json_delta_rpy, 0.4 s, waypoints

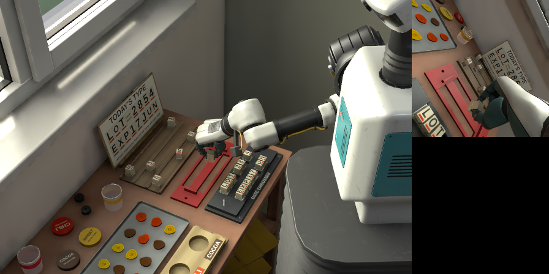R 305 -431 88, -3 -26 -96, 98 -19 2, 7, tips 15 31 124, 16 60 125, 7 45 63, -10 42 56, -22 41 51. Base. Camera 333 821 1275, -1 -74 -67, -100 2 -1

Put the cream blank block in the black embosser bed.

{"arm": {"position": {"x": -66.8, "y": 26.7, "z": -10.1}, "rotation": {"roll": -0.3, "pitch": 0.1, "yaw": -17.9}, "grip": 0.00, "thumb": {"thumb_x": 1.7, "thumb_y": 14.9, "thumb_z": -4.1}, "index": {"index_x": 2.0, "index_y": -14.1, "index_z": -4.9}, "middle": {"middle_x": 0.0, "middle_y": 0.2, "middle_z": -0.1}, "ring": {"ring_x": -0.4, "ring_y": -0.4, "ring_z": 0.5}, "little": {"little_x": 0.4, "little_y": 0.0, "little_z": -0.1}}, "base": {"forward": -0.1, "left": 0.0, "turn_left": 0.0}}
